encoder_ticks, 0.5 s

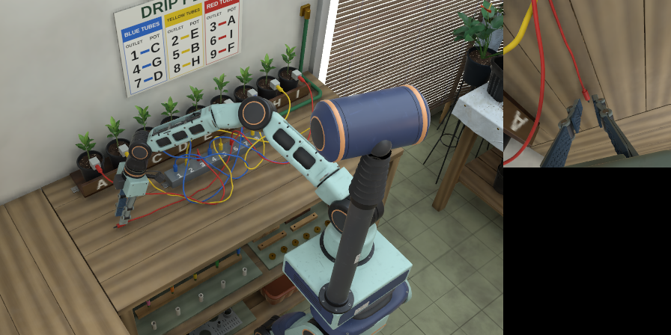R joints -8 68 48 69 -40 46 -32, 570 426 55, 4 33 -94, -99 11 -1, 26. Torso joints 368. Base. Camera -536 780 1486, 54 -41 -73, -58 -82 4
1960,2826,2597,2829,1595,2575,1686,26,368,0,0,2048

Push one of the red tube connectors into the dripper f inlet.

1962,2850,2603,2813,1588,2577,1661,26,367,0,0,2048
